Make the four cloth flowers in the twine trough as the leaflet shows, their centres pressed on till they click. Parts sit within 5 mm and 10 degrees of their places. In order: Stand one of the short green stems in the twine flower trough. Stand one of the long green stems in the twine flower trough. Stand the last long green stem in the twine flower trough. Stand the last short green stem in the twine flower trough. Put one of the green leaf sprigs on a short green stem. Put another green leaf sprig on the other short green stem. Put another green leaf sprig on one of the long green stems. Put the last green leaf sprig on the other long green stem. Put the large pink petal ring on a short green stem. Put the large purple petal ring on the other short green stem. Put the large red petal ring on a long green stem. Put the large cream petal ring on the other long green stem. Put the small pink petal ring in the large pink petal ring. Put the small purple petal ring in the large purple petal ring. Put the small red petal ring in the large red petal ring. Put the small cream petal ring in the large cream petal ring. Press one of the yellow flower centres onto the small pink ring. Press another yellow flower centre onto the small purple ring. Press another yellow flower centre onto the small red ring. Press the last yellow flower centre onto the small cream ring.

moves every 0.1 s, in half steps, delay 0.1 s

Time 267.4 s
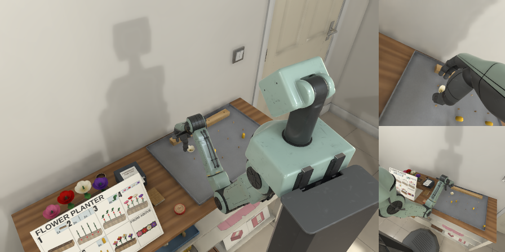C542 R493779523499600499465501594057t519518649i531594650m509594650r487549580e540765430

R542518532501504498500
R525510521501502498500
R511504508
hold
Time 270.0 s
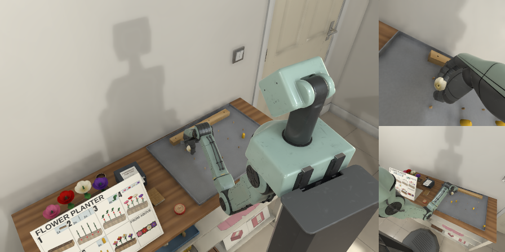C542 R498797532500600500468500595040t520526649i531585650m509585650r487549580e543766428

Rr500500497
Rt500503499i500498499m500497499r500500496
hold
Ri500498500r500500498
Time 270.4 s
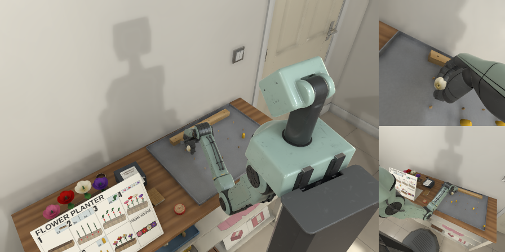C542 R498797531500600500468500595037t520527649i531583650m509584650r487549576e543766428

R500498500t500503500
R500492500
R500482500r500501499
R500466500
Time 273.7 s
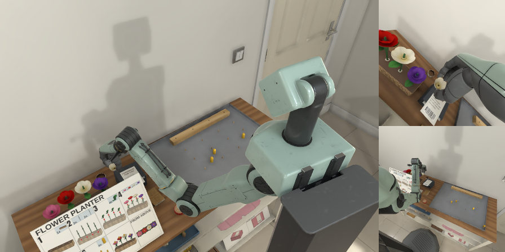C542 R411752460501600501421500561036t520528649i531582650m509583650r487549578e495749417

R410462426499486502500
R422468435499490502500
R437474448499494502500
R457480465499496502500
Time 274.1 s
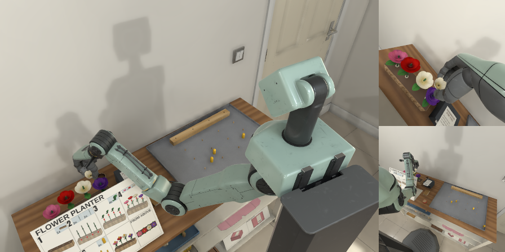C542 R392744444501600500416501554036t520528649i531582650m509583650r487549579e483739412

R474488481
R489494494
R498500499
hold
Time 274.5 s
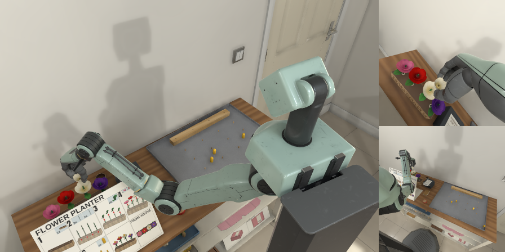C542 R387742440501600500415501553036t520528649i531582650m509583650r487549579e481737411

hold
R501508498
R503518499500498500500
R503528499
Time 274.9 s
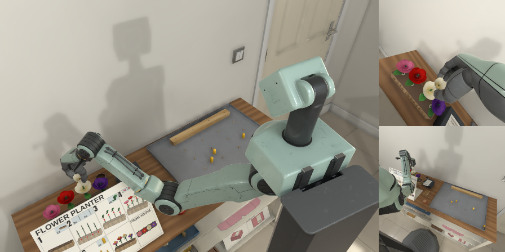C542 R387743440500600500415500553036t520528649i531582650m509583650r487549579e482738411

R501532498500498500500
R501530498
R500522500
R499516502
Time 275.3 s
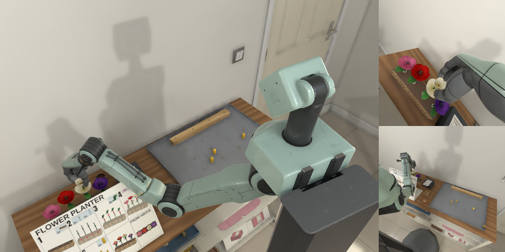C542 R387749440501600500414500551036t520528649i531582650m509583650r487549579e484741410

R501510503
R501508503
R498508504
R498508504
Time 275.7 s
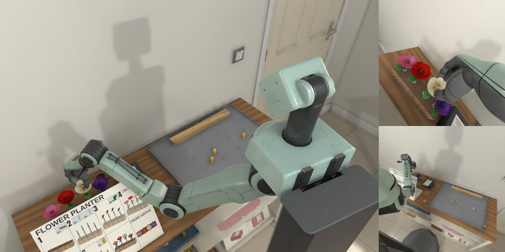C542 R387752440500600500414500551036t520528649i531582650m509583650r487549579e485742410

R498508504
hold
hold
hold
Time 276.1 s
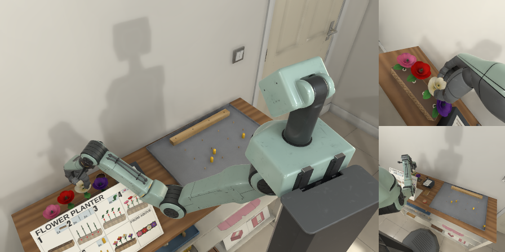C542 R387754441500600500414500551036t520528649i531582650m509583650r487549579e485742410

R501502498
R501506498
R499508497
R499506497
R500504500
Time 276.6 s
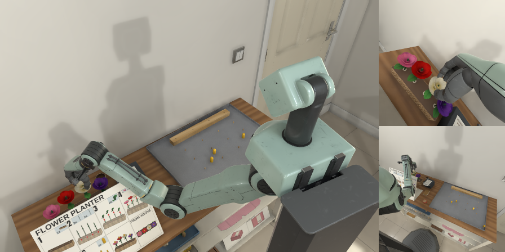C542 R387755441500600500414500551036t520528649i531582650m509583650r487549579e486742410

hold
hold
hold
Rt500501500
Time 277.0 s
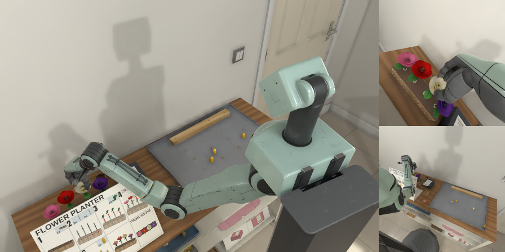C542 R387755441500600500414500551036t520528649i531582650m509583650r487549579e486743410

Rt500501500
Rt500499500m500501500
Ri500501500
Rt500499500m500501500
Rt500499500i500502500m500501500
Rt500498500i500503500m500502500
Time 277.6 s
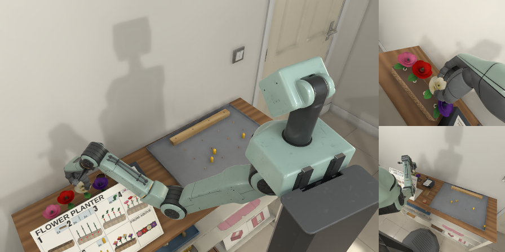C542 R387755441500600500414500551038t519527649i531583650m509584650r487549579e486743410

Rt500494500i500507500m500506500
Rt500492500i500509500m500509500
Rt500491500i500510500m500510500r500500501
hold
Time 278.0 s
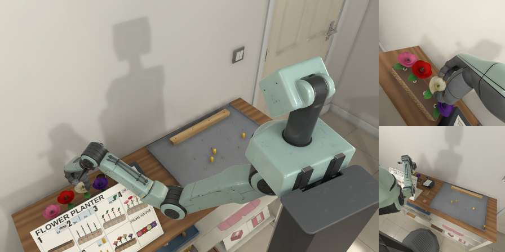C542 R387755441500600500414500551053t519520649i531591650m509592650r487549579e486743410

Rt500497500
hold
hold
hold
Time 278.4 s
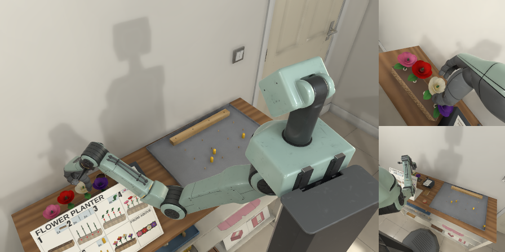C542 R387755441500600500414500551062t519516649i531596650m509597650r487549580e486743410

hold
R500486500t500504500i500497500m499497500
R504474502t500507500i500494500m499494500
R520468522t500510500i500491500m500491500
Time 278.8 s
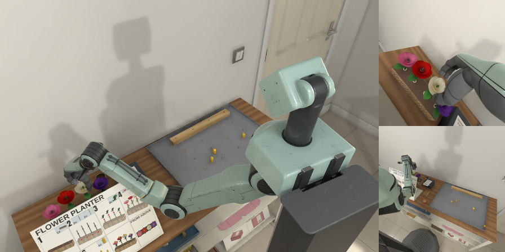C542 R387753441500600500414500551058t519518649i531595650m508595650r487549580e485742410

R540468547500504500500t500511500i500490500m500489500
R565472572500508500500t500511500i500489500m500489500
R584480584500510500500t500501499i500498499m500498499
R600490584502514501500t500502499i499497499m500498499r500500497
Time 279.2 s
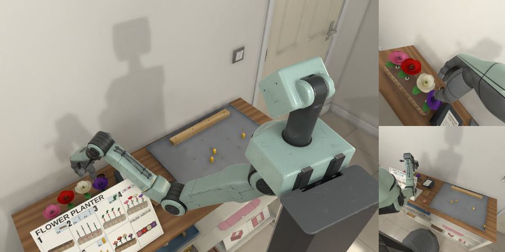C542 R395747450500600500416500554035t519529649i531583650m508583650r487549580e487743415

R606498576502516501500t500501500i500497500m500497500r500499500
R613514564501518498500t500503500i500497500r500500501
R617526553501518498500t500500501i500501500m500501500
R620536543501520498500t500503500i500499500m500499500r500501499
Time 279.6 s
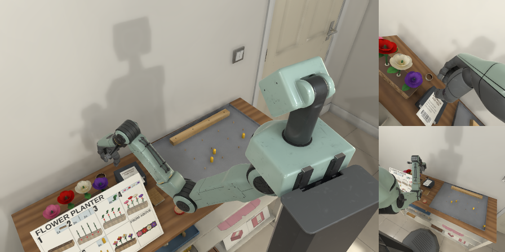C542 R421748468498600501424498565029t519532649i531580650m508579650r487548580e503753422

R621540537501522498500t500501500i500500501r500500501
R621544532501524498500t500502499i500501500m500499500r500499500
R621546529501524498500t500504499i500499499m500498499r500500498
R620546531501522498500t500501500i500499500m500499500r500500499
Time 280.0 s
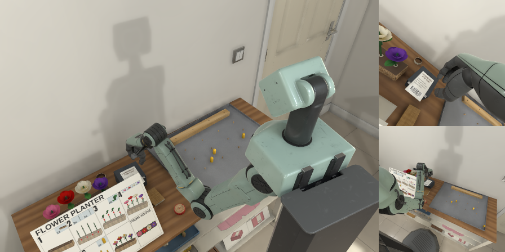C542 R447757476498600503436497576027t520533648i531580650m508579650r487548580e521764418

R621544534501524498500m500500501r500500501
R621540541501524498500t500498501m500501501
R621536546501522498500r500500501
R618532551500522500500
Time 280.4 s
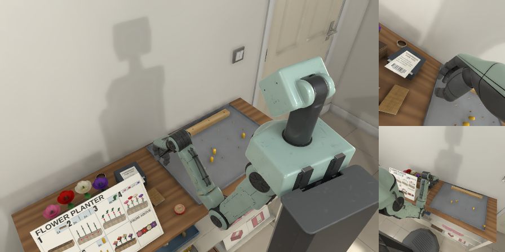C542 R474765484498600503450496586027t519533649i531579650m508579650r487548580e538770413

R618530555503522499500
R616528559503520499500
R614528558501518498500
R615528556501516498500
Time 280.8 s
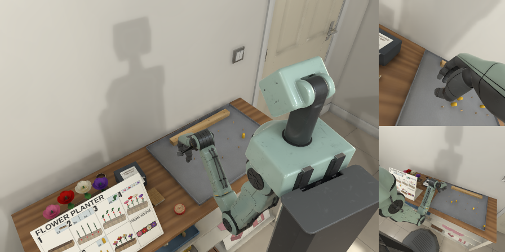C542 R499772496497600504463495593027t519533649i531579650m508579650r487548580e548772410

R614530553503514499500
R600530546503512499500
R582528533501508498500
R556520522501506498500
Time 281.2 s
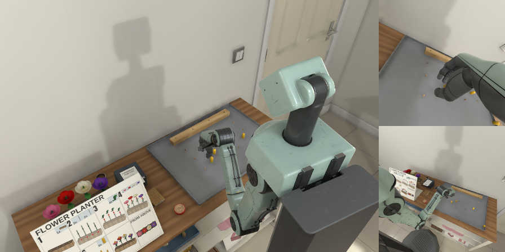C542 R520777506497600505471495596027t519533649i531579650m508579650r487548580e553773409

R532514513
R513506505
R504502500
hold
